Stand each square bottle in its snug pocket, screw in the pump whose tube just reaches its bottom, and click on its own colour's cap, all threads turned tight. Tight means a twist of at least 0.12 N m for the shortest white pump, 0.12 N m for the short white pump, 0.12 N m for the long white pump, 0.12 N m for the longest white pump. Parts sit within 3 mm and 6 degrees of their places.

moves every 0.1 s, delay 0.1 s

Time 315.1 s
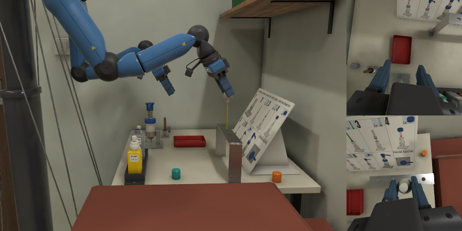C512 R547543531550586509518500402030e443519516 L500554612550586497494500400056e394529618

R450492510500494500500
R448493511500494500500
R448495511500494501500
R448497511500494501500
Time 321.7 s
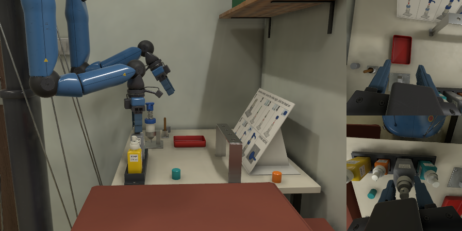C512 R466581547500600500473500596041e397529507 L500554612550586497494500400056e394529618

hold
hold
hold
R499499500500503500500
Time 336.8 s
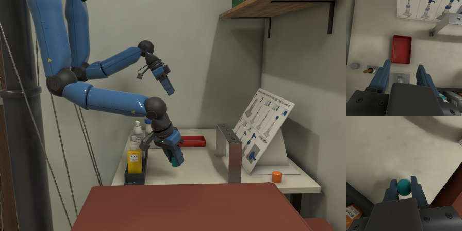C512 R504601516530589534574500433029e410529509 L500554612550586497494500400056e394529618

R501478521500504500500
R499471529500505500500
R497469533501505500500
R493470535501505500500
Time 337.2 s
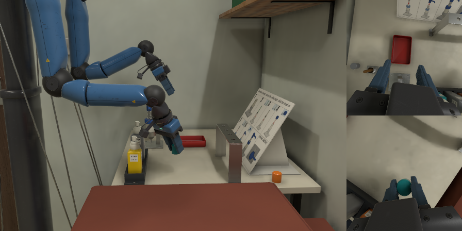C512 R504590528533589531569500428029e405529510 L500554612550586497494500400056e394529618

R488472535501506500500
R482475535501506500500
R476479535500505500500
R471484533500505500500
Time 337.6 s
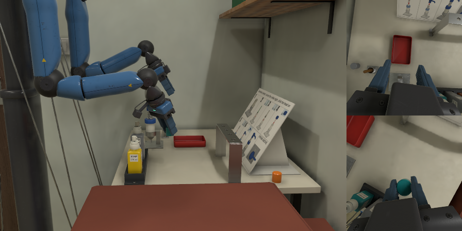C512 R496578543536589528562500422029e397529509 L500554612550586497494500400056e394529618

R467488531501505500500
R464492529501505500500
R462496526501505500500
R462499523501505500500
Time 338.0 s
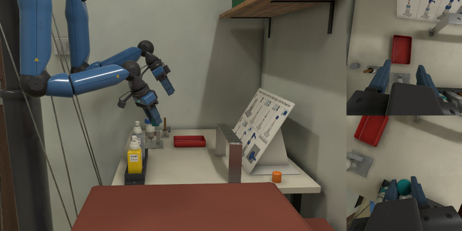C512 R482575555538589525556499417029e390529505 L500554612550586497494500400056e394529618

R464500521500505501500
R471500517500505501500
R479500512501505500500
R489500506
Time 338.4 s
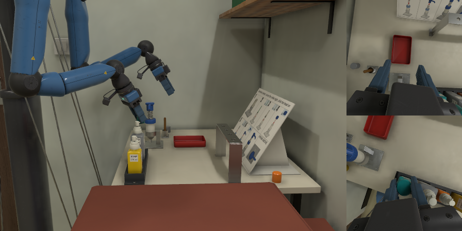C512 R467574564540589522548500412029e386527495 L499554612550586497494500400056e394529618

hold
R500500500500500501500
hold
hold
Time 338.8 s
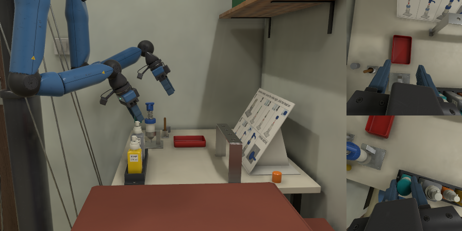C512 R466574564540589522548501412029e386527495 L500554612550586497494500400056e394529618

R500510501
R500518501499500500492
R500518501
R500515500
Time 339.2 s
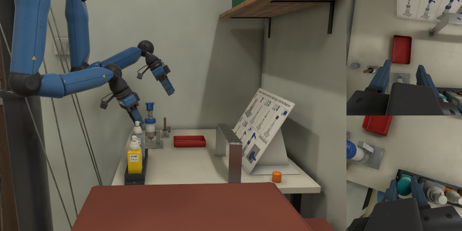C512 R466581565540589521548500412029e387527495 L499554612550586497494500400056e394529618

R500512500
R500510500
R501509500
R501509500
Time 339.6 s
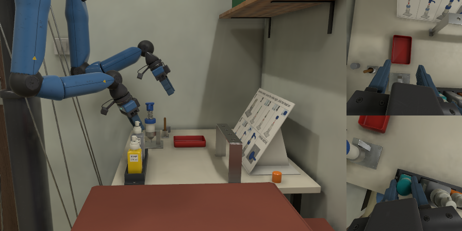C512 R467585565540589522548500412030e387527496 L499554612550586497494500400056e394529618

R500509500
R500511500
hold
hold
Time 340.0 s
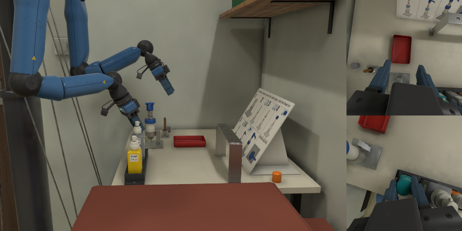C512 R466585565541589522548499412030e387527496 L499554612550586497494500400056e394529618

R500505499
R499501499
R500498499
R500497500
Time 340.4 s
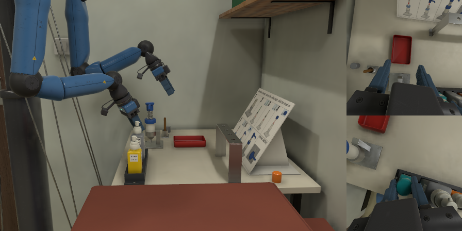C512 R466585565540589521548500412031e387527495 L500554612550586497494500400056e394529618

R499497500
hold
hold
hold
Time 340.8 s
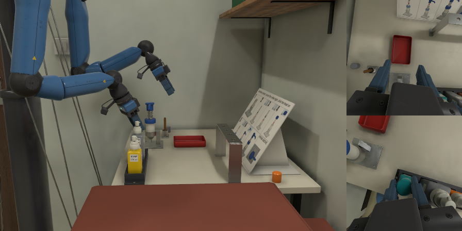C512 R466584565540589522548500412031e387527495 L499554612550586497494500400056e395529618

R500502500 L494501516500496500500
R500504500500501500510 L487502532500492501500
L481505540500491501500
R498499499 L476509543500491501500
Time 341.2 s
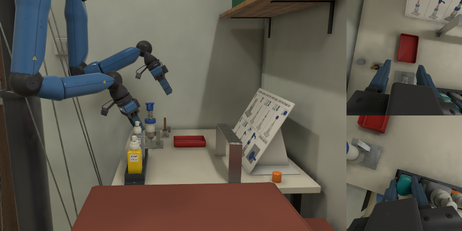C512 R466585565540589521547500412031e387527495 L496555621550587501501500400056e392529618

R494488497 L472517540500491501500
R489474494 L470523533501491501500
R484464491500505501500 L467530523501491501500
R484459488500510501525 L464534512500491501500
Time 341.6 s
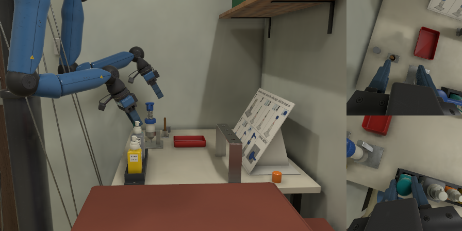C512 R463575563542589521545500410031e384526491 L482566638548588508517500401056e378527612

R493458483500511500500 L464537504500491501500
R502462476500512500500 L465539499501491500500
R508471466499512500500 L467540494501491501500
R511479457499512500500 L468539491500491501500
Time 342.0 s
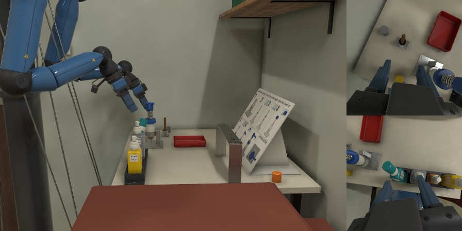C512 R462559552545588513528500404056e380525489 L466583638545588514530500405056e363522608

R513484453500512500500 L469537490500491501500
R512486452500512499500 L471534489500491501500
R512486451500512499500 L476527490499491501500
R512487451499512499500 L483520493499492500500
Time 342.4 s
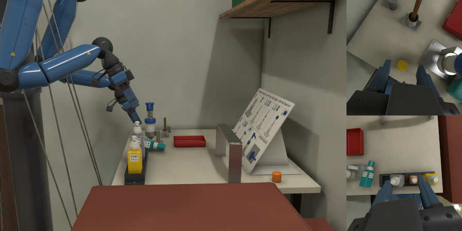C512 R468552531547588506511501401056e370523496 L454598634541589520543500410056e355518612

R512488451499512499500 L491511497500495500500
R513488451499512499500 L498503499
R513488451499513499500 L500500500
R512488450499513499500
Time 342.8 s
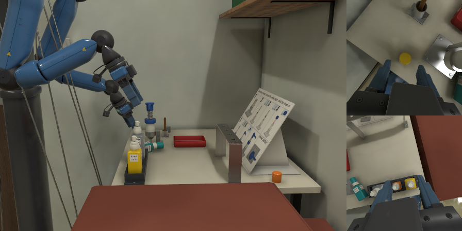C512 R472548512548588498495500400056e369523506 L451600633541589522547500412056e354518614

R512488450499512499500
R512489451499512499500
R511489452499512500500
R510489456500512500500
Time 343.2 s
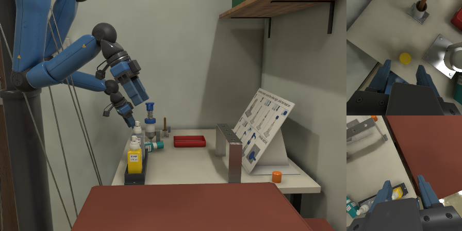C512 R478542488548587488475500403056e382527516 L451600633541589522547500412056e354518614

R509491464499512499500
R506493473499511499500
R503496485499507500500
hold
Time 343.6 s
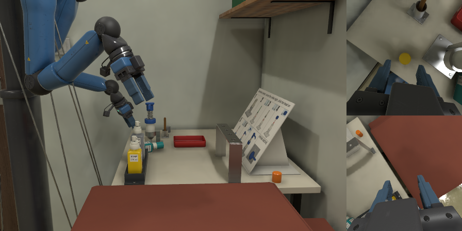C512 R481539476546587481462500408056e389529515 L451600633540589522547500412056e354518614

hold
hold
L505510502
L510520503
